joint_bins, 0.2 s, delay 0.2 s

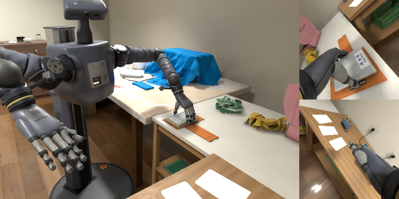R joints 39 123 -43 121 107 -42 10, 383 -475 978, 0 0 -100, 100 0 0, 29, tips 55 103 75, 26 141 100, 4 153 102, -17 145 97, -40 123 85. L joints 68 76 -90 123 53 -43 35, 461 268 772, 0 0 -100, -90 43 0, 96, tips 15 13 123, 21 -103 124, 4 -102 126, -12 -102 122, -28 -97 106. Torso joints 586. Base. Camera 795 -741 1310, -44 82 -38, 88 48 2

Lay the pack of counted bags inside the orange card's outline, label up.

126 118 136 131 127 126 123 77 128 128 128 128 128 128 128 128 128 128 128 128 128 128 128 128 127 128 127 128 128 128 229 128 141 126 128 122 126 128 123 127 128 124 128 128 128 128 128 128 128 128
